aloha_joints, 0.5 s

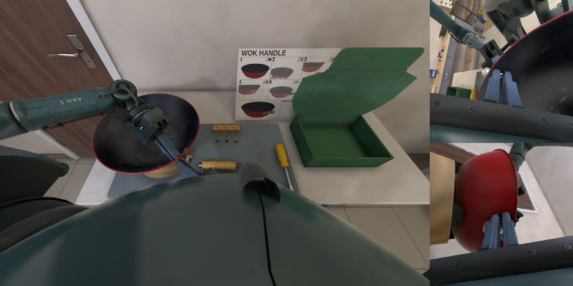R joints 12 16 -73 94 14 34 60, 280 156 965, 27 85 45, -63 -20 75, 7. L joints 53 69 -71 111 -48 76 -163, 297 177 984, -45 -72 -52, -3 60 -80, 7. Torso joints 447. Base. Head 12 55. Camera 100 15 1364, 56 12 -82, 21 -98 0
[0.934, 1.198, -1.244, 1.942, -0.835, 1.333, -2.847, 0.07, 0.215, 0.283, -1.270, 1.649, 0.243, 0.593, 1.052, 0.06, 0.447, 0.000, 0.000, 0.000, 0.210, 0.961]

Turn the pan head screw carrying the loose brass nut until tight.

[0.937, 1.206, -1.250, 1.947, -0.829, 1.322, -2.785, 0.20, 0.203, 0.282, -1.257, 1.659, 0.222, 0.571, 1.006, 0.00, 0.447, 0.000, 0.000, 0.000, 0.210, 0.960]
